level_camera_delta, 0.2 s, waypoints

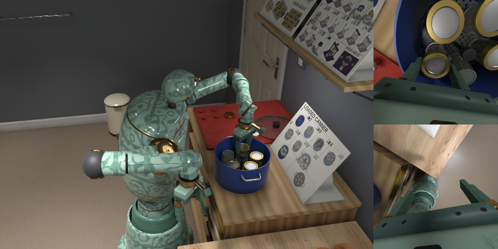R -3 905 853, 0 100 0, -57 0 -82, 110. L 256 986 1312, -1 100 0, -76 -1 -65, 63. Base. Camera 1100, -1 54 84, 100 1 0

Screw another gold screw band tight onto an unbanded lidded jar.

R500500500 L500505501499554501490 B500500500
